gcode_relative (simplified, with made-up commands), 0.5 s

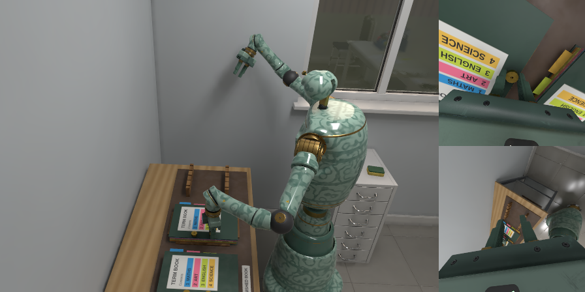R 594 -313 501, 31 48 -82, -45 -69 -57, 34. L 377 485 62, 1 0 -100, -58 81 -1, 25. Base. Camera -64 1501 1193, 33 -79 -52, -91 -40 3

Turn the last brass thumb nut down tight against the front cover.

T2 G91 G1 X0.2 Y0.2 Z-0.2 A0.3 B0.3 C-59.1 S12.8
